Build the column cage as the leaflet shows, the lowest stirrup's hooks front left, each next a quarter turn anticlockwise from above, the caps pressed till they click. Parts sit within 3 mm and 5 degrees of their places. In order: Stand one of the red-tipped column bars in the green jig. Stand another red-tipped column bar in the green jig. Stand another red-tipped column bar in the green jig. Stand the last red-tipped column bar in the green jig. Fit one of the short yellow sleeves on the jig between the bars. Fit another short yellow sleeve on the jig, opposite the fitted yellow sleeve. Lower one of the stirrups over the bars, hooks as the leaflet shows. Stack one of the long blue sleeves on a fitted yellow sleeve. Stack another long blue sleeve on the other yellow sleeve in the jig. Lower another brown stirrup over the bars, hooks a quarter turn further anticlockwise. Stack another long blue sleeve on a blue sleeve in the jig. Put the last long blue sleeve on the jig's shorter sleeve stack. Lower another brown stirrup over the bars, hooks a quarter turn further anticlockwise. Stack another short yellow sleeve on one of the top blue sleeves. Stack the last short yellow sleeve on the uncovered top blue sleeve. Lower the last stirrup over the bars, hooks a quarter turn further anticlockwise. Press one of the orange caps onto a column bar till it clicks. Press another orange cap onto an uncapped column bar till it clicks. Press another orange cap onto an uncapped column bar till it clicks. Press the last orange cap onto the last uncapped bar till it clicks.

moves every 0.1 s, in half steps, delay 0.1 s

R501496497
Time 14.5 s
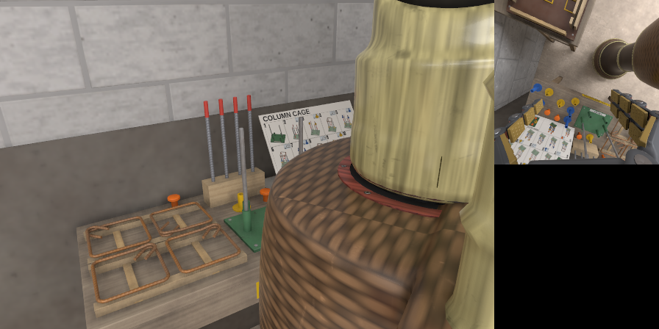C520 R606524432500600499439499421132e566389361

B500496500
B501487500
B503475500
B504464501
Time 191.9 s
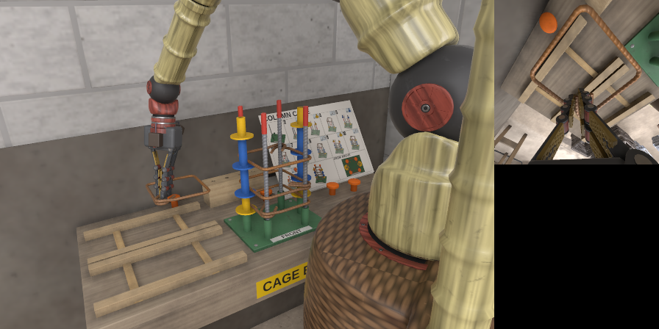C520 R438595462489598483595505468007e501459415

R514372503499508498500
R520372503501512497500
R527374504501516497500
R534376506501520497500
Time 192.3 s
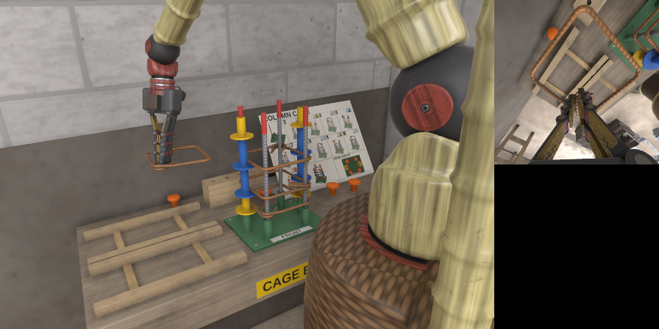C520 R442568463489598484592504461007e509446408

R546380508500528496500
R556386511502536495500
R566400511502544495500
R576414513504548494500
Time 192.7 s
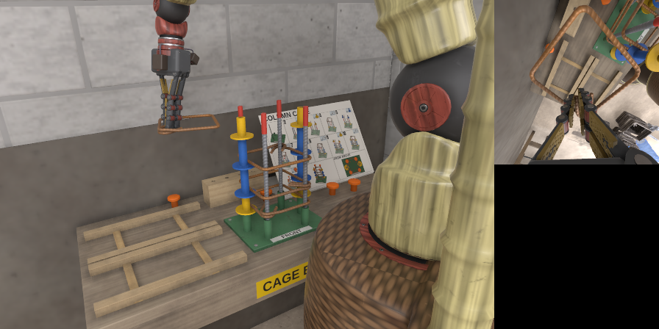C520 R451545464488598488582503443007e520434400

R583424515502552495500
R583430515502554495500
R585432514503554497500
R585432514503554497500
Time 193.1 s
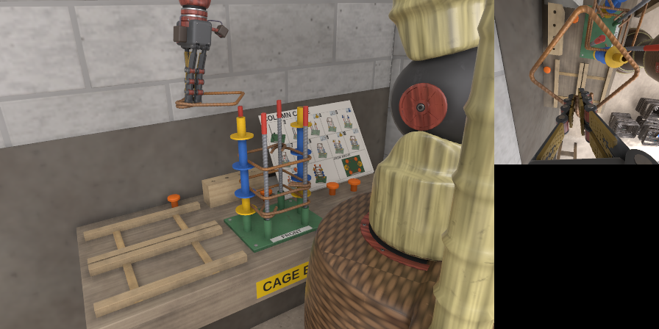C520 R465533467487599494560503420007e532424392

R585432514503556497500
R585432514502556499500
R583436515503554501500
R583442515503554501500
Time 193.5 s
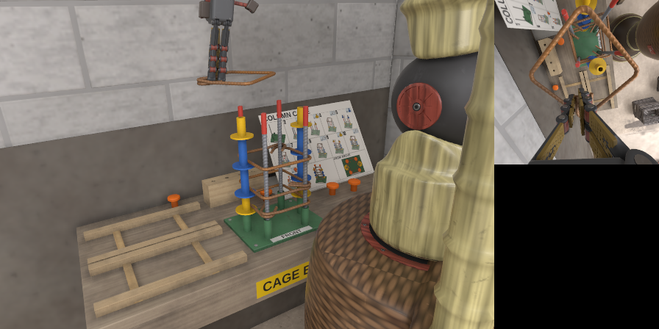C520 R483518470486599502521505402007e543418384

R578456513503550501500
R571472511501546502500
R561494508501540502500
R552514508501534502500
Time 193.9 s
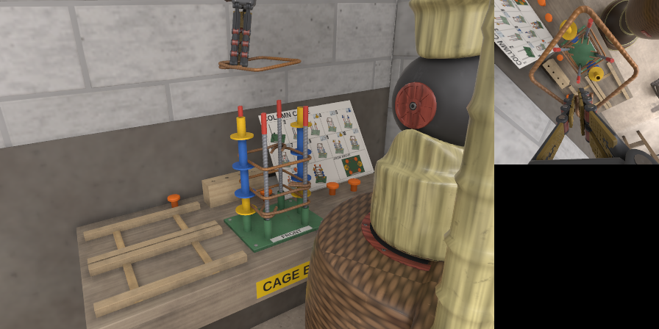C520 R498511473485599508488506401007e550415376

R540540504503526501500
R529558504500520500500
R517566500500512500500
R510564498
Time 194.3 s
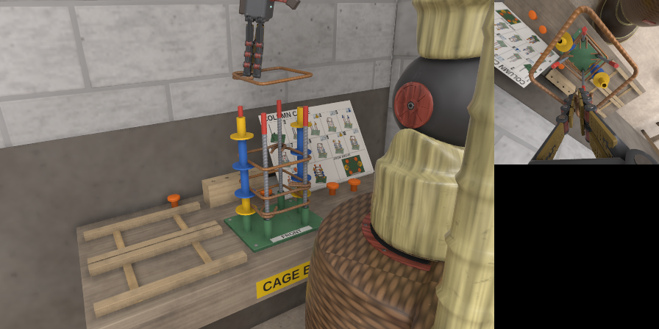C520 R506521475485598511470506405007e552415375

R505550496
R502536495
R501516497
hold
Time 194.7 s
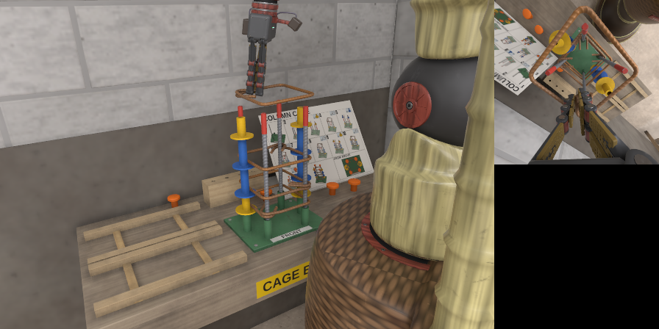C520 R506531475485598511470506405007e551417379

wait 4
R500494496
hold
hold
hold
R494510496489500500500
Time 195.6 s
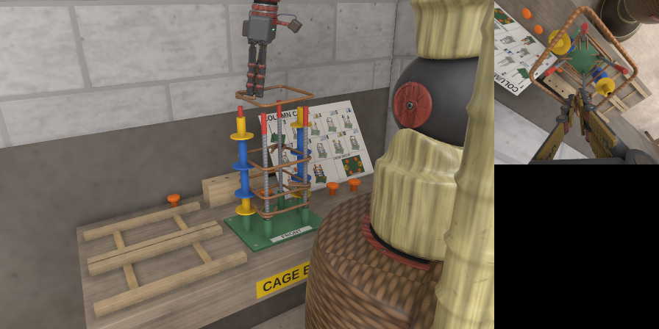C520 R506531474485598511470506405007e551417379

R492524495482500503500
R493530498486500501500
R499526498
R503520497
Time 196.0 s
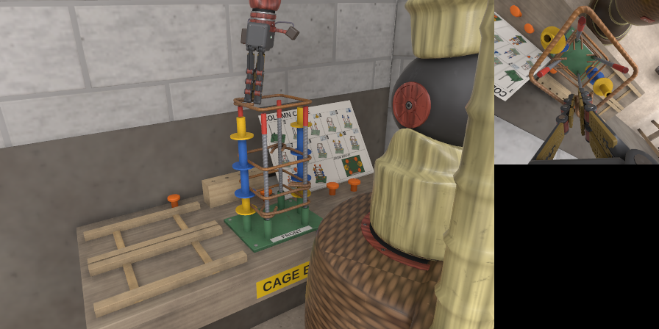C520 R505537475484599503470498405007e549419385

R503520492500500500500
R500518496
R501522497
R499526498
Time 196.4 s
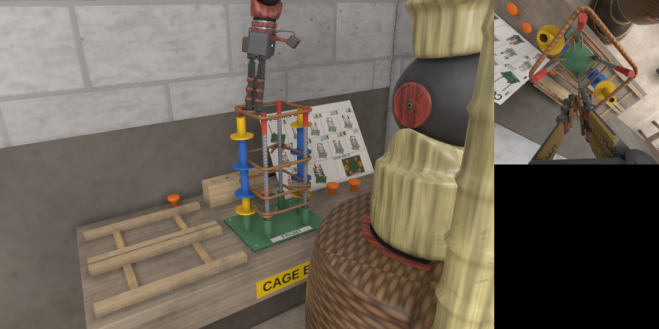C520 R505541474484599503470498405007e548420387

R501530497
R500534496
R501536497
R501530497
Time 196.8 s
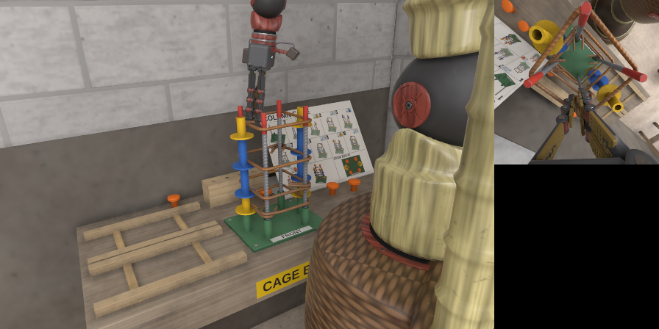C520 R505549474484599503470498405007e547422390

R501520497
R500508496
hold
hold
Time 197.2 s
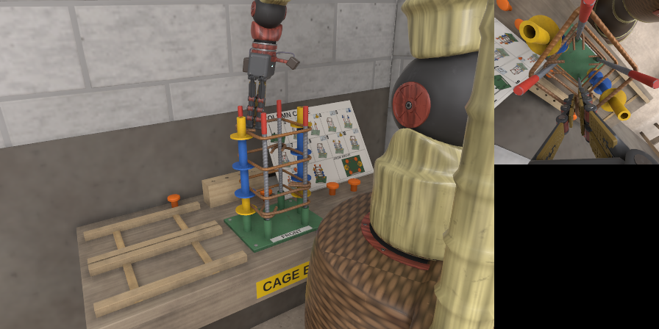C520 R505553474484599503470498405007e546424392

R501496497
hold
hold
R501498497500500500510
R501498497500500500508
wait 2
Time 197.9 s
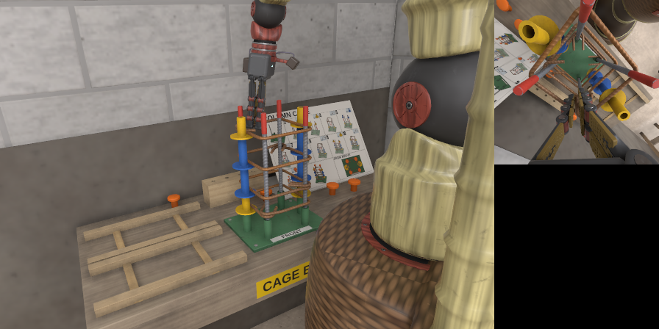C520 R505553474485599502470498405007e546424393

hold
hold
hold
hold
R501462497
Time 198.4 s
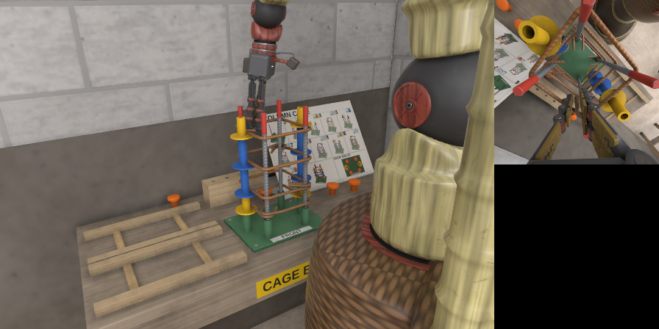C520 R505553474484599502470498405015e546424393

R501424497500500500540
R500384500
R502376506499498498500
R508388542500490494500
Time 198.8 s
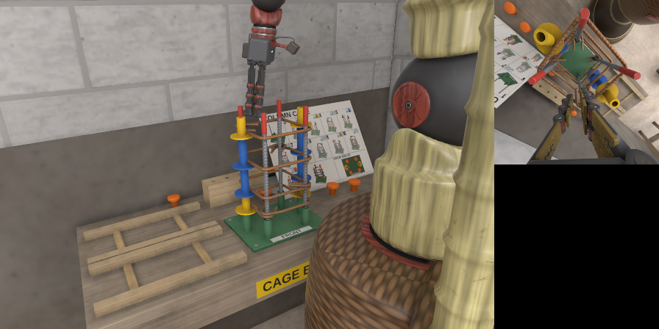C520 R505541474484599503470498405015e548420387

R516422580499482487500
R522482605498476484500
R523534609498474484500
R520584589499478487500
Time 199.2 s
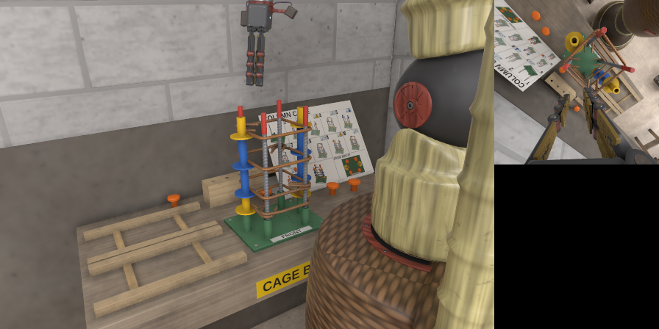C520 R508525487491600501480499402032e547421394

R516610563501484491500
R512626536502490493500
R509632522502494495500
R504636516503496497500
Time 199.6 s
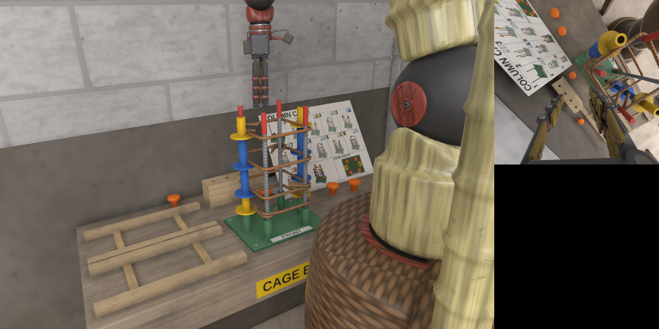C520 R511545502498600498492498400055e542432411

R504638511504496499500
R503636507502496499500
R503636503
R501636502
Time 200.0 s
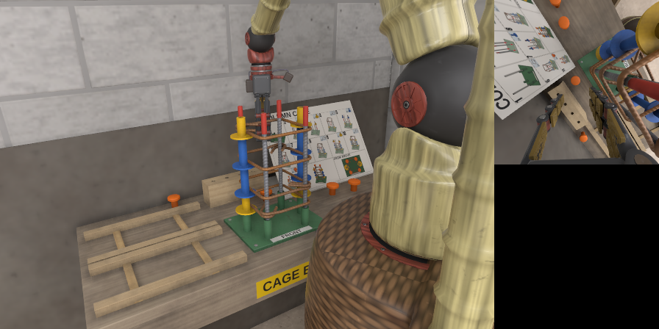C520 R512573505500600499494499400055e538444423

R501632497
R501616497
R500598496
R500574496
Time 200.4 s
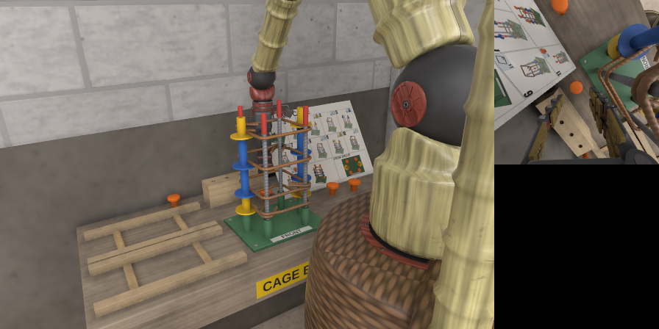C520 R512599506500600498495498400055e535458433

R500552496
R501526497
hold
R499496498502500499500
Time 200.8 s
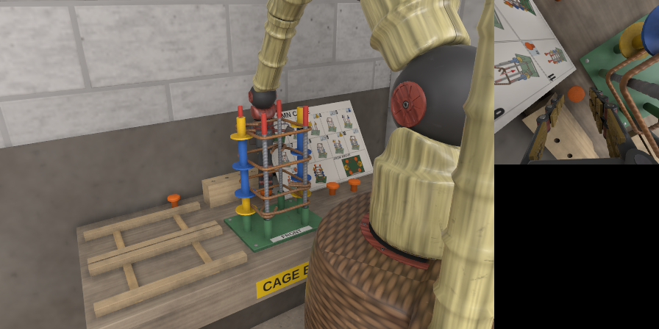C520 R512611505500600499495499400055e534465437

hold
hold
hold
R499518498
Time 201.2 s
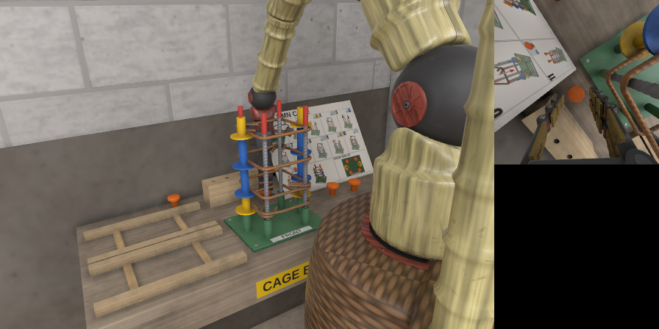C520 R512611505500600499495499400055e534465437

R499538498500498500460
R501546497500498500460
R500532500502500499460
R501514497
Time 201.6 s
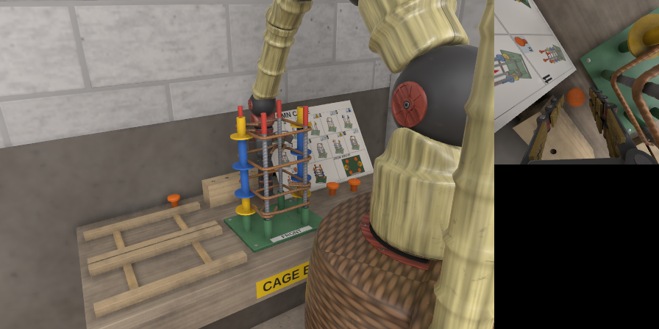C520 R512617506500600499496499400055e533470439

R500504496502500499460
R501496497500500500460
R501496497500500500490
R501496497500500500490
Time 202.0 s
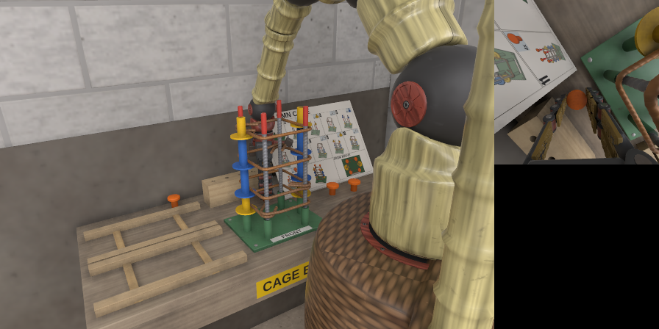C520 R512620506501600500495500400039e532471440

R499496498500500500490
hold
hold
hold
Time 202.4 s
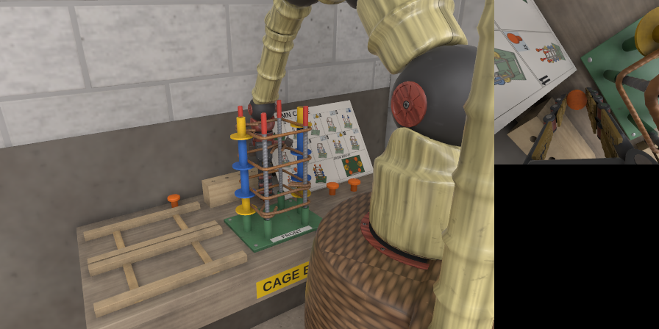C520 R512620506501600499495499400039e532471440

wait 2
R501460497
R499422498
R499382498
R500368496
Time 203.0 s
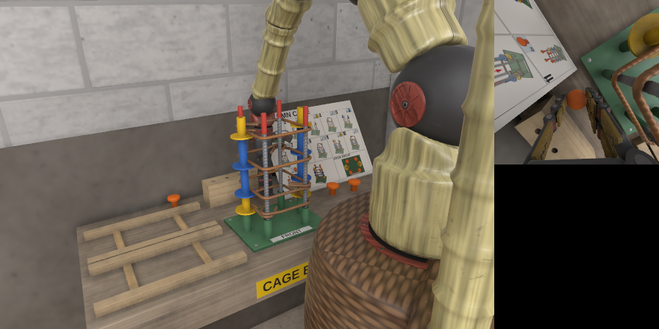C520 R512613506501600500495500400039e533466437

R499358498
R499358498
R500360496
R502356495
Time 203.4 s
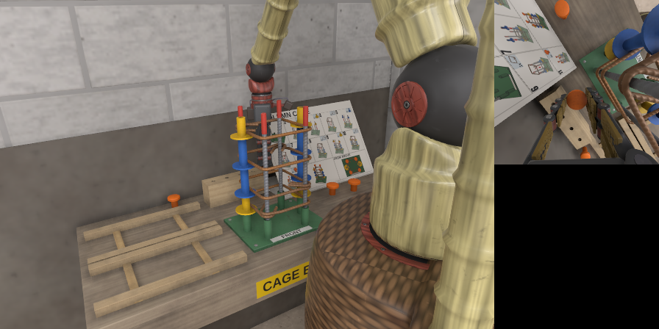C520 R511587505501600500495500400039e536451428

R503356492
R503356492
R505358490
R507358484
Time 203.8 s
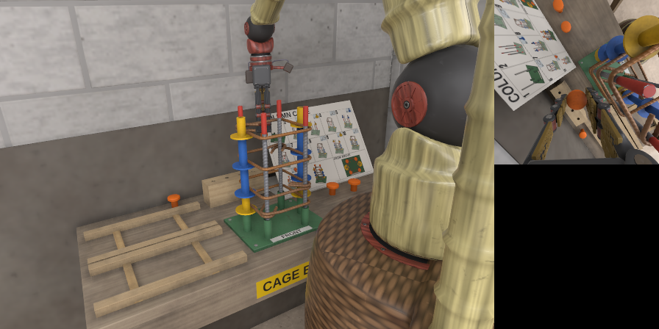C520 R512559504500600500495500400039e540438417

R511358479
R516362470
R527374453
R536396437
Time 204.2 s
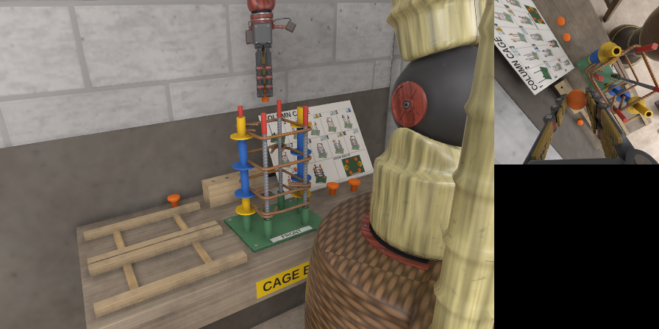C520 R514532501500600500495500400039e544428406

R538450432
R533504440
R520540464
R508540488500500500500
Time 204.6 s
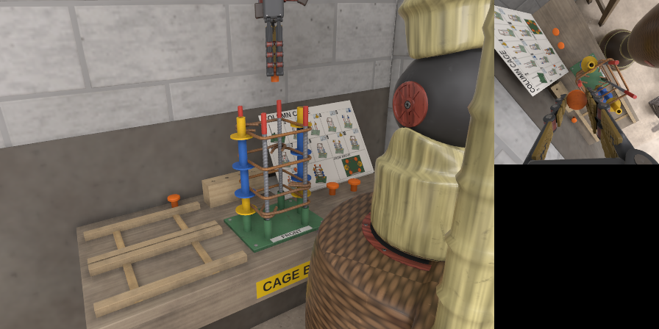C520 R521521489500600500495500400039e549420393

R501524497
R500508496
hold
hold
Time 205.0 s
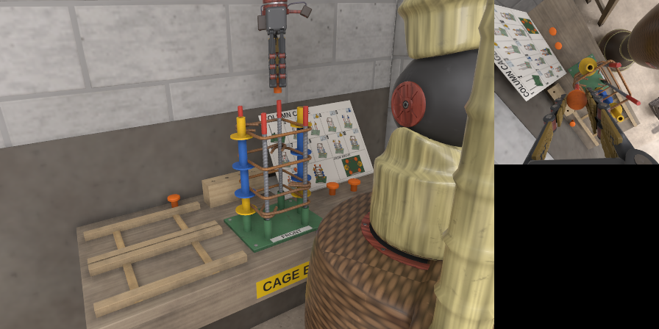C520 R522527488500600500495500400039e549421393

hold
R503510497
R505522496
R505524496
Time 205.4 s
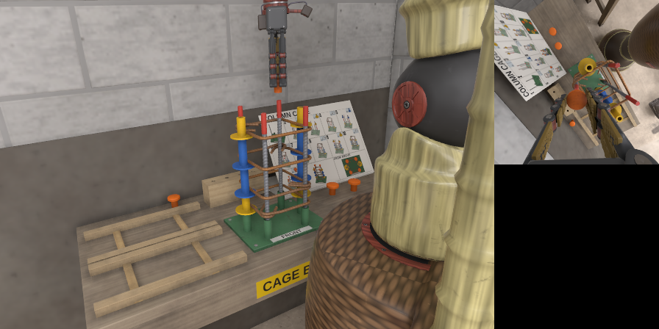C520 R522527487500600500495500400039e550421393

R503516497
R500514496
R500514496
hold
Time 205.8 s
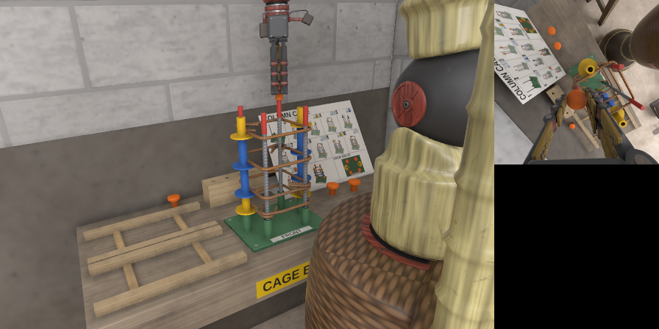C520 R523532487500600500495500400039e549422394

hold
hold
hold
R500508496499500503500
R499520498
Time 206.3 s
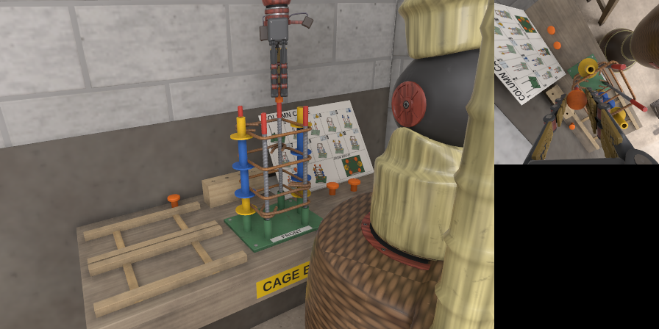C520 R522533487500600500495500400039e549422395

R501528497
R499526498
R500522496
R500520496
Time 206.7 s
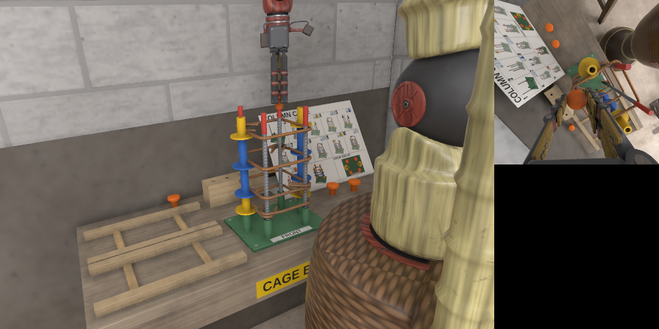C520 R522539487499600499495499400039e549423397

R500522496
R500520496
R500510496
R502500495
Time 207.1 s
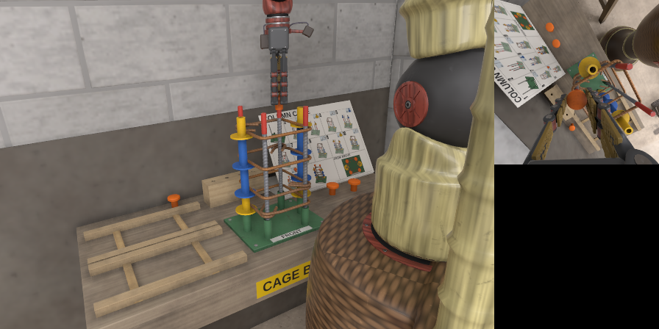C520 R522539487499600500495500400039e549424397

R502494495
R502490495
hold
hold
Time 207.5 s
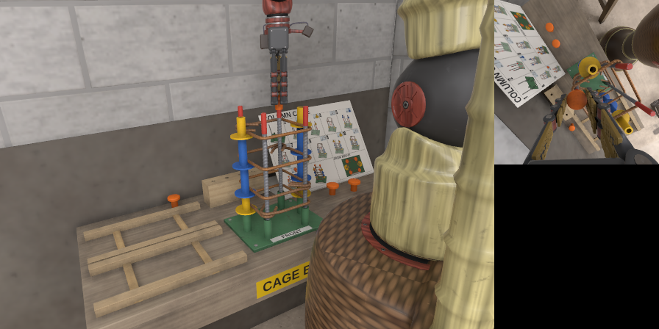C520 R522539487499600499495499400039e549423397

R500490496
R500492496499500498500
hold
hold
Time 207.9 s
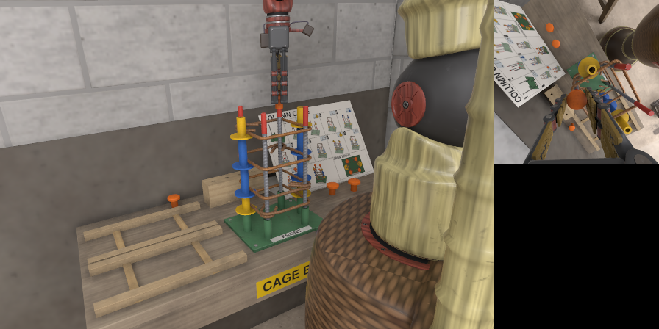C520 R522538487499600500495500400039e549423396

R501496497
R501500497500500500516
hold
hold
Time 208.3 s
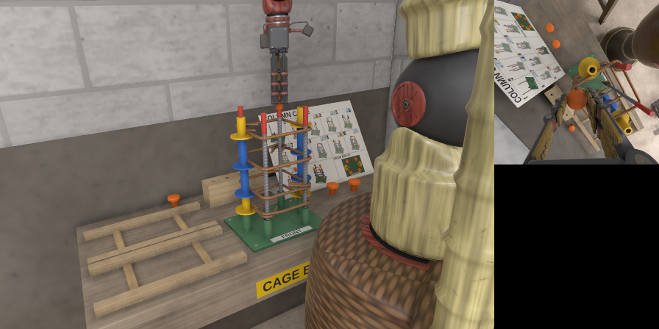C520 R522539487500600500495500400039e549423396

hold
hold
hold
hold
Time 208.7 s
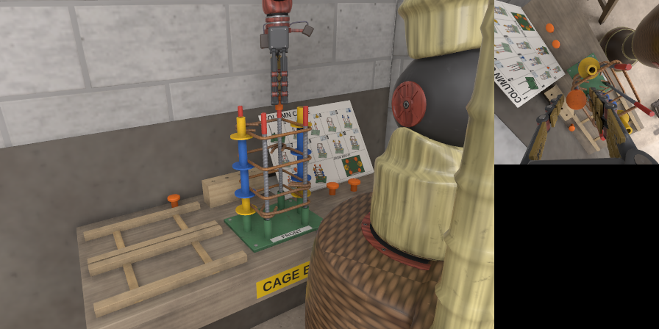C520 R522538487500600500495500400055e549423396

hold
hold
hold
R501460497
R506426500500504500500
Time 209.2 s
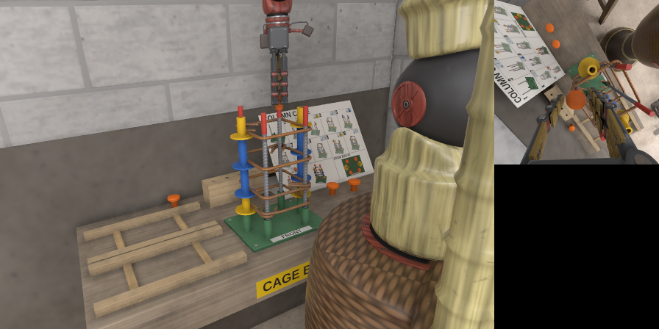C520 R522538487500600500495500400055e549423396

R534412515500518500500
R567440530500532500500
R592498544500542500500
R598556548500546500500
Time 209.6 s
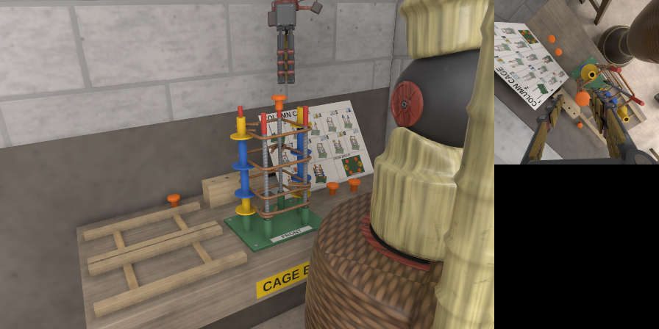C520 R531524491499600500481500402055e552421394

R589598542499544498500
R579610538499538498500
R567616530501532497500
R561620525502530499500
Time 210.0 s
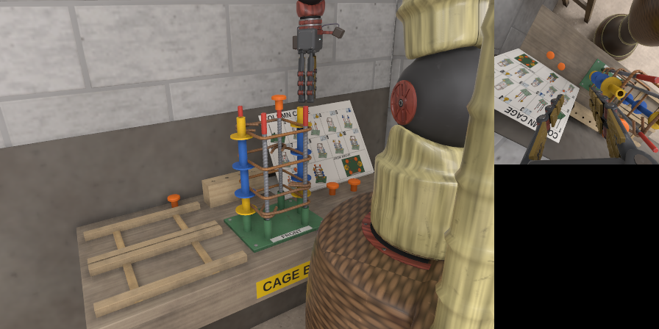C520 R546541500499600499456499410055e556427405

R556624523502528499500
R554628522502526499500
R551630521504524499500
R548632520504522499500
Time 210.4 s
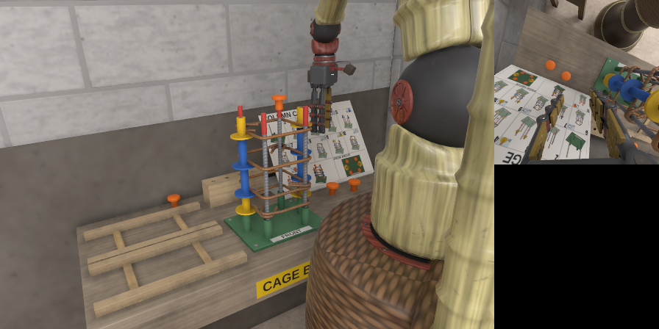C520 R559569506499600499438499422055e560438419

R543632518502520499500
R537630513502518499500
R527618509502512499500
R519602504504508499500
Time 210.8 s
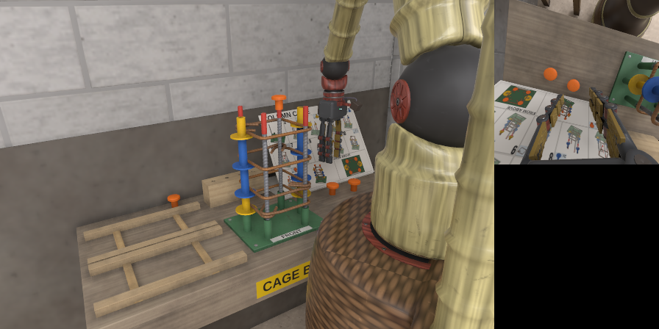C520 R567595510499600499428499431055e564452432

R509576501
R504552499502502499500
R501526497
hold
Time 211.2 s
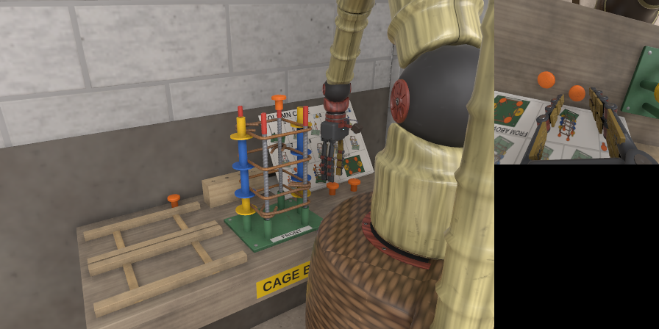C520 R569609511500600499426499433055e566463439

R499498498502500499500
hold
hold
R500516500
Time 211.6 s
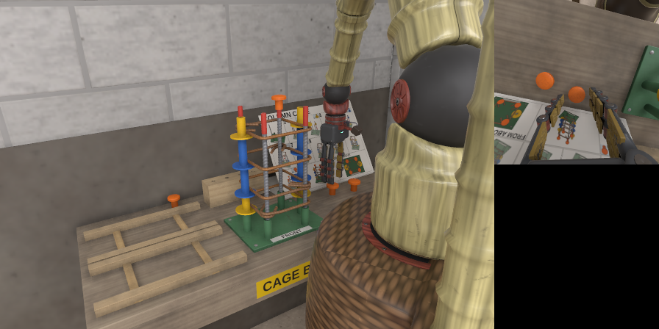C520 R569611510500600499426500433055e565464440

R498536501502500499460
R497546499500500500460
R497534499500500500460
R500516496
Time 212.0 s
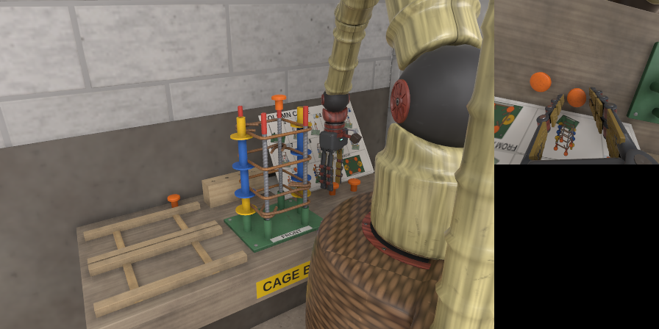C520 R569618511500600499426500433052e565468442

R500504496502500499460
R501496497502500499460
R499496498500500500490
R499496498500500500490
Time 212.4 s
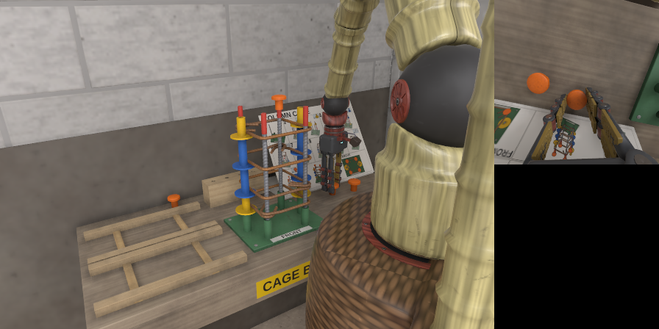C520 R569620511501600500426500433039e565470443

R499496498500500500490
hold
hold
R501496497
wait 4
R499462496
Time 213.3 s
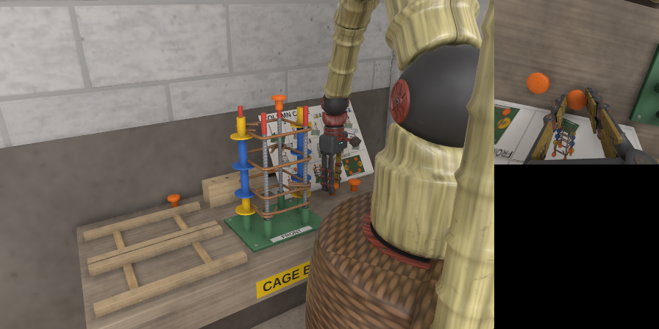C520 R569620511501600499426500433039e565470443

R497424493
R493384488
R489372476
R481366469
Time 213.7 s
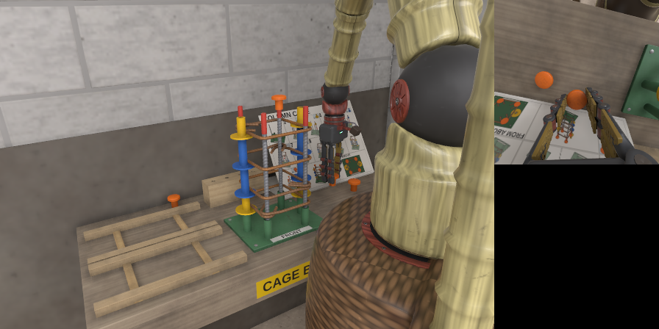C520 R568608510501600500426501433039e565461438

R477368462
R474370456
R473370453
R470372451
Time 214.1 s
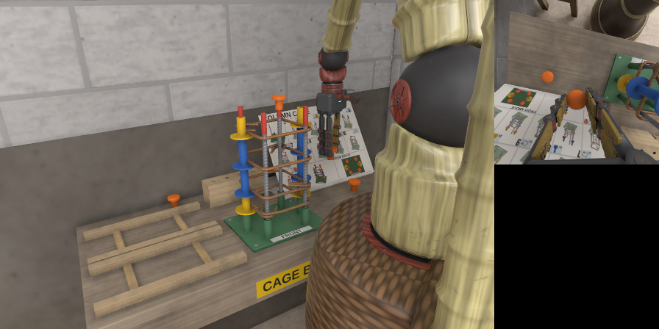C520 R564585504501600501426501433039e562443423

R470372450
R468374446
R467374444
R464376441
